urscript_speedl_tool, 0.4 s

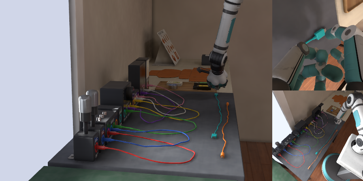R 424 472 2191, 13 76 64, 98 -20 5, 26, tips 0 11 128, 35 -12 146, 21 29 146, 14 -9 108, 21 8 84. Base. Camera 519, 0 21 98, 100 0 0

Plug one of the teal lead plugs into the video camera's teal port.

speedl(in_tool([-0.027, -0.011, 0.086, -0.02, 0.05, -0.01]), a=5)
rq_move(189)
set_thumb([0.000, 0.000, 0.000])
set_index([0.000, 0.000, 0.000])
set_middle([0.000, 0.000, 0.000])
set_ring([0.000, 0.000, 0.000])
set_little([0.000, 0.000, 0.000])
set_base([0.000, 0.000, 0.000])
